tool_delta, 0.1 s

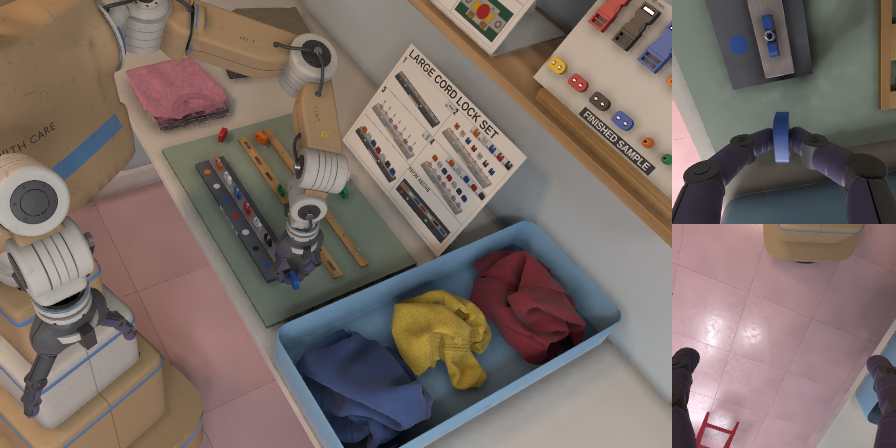R -210 803 412, 0 100 0, 63 0 77, 126, tips 0 -74 146, 0 74 147. L 74 1091 792, 0 100 -1, 93 0 38, 5, tips 0 10 146, 0 -12 146. Base. Camera 1153, 11 75 65, 99 -14 0

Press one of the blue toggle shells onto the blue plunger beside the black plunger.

R500500500500500500500 L538497478501501488495t500480489i500530483 B500500500
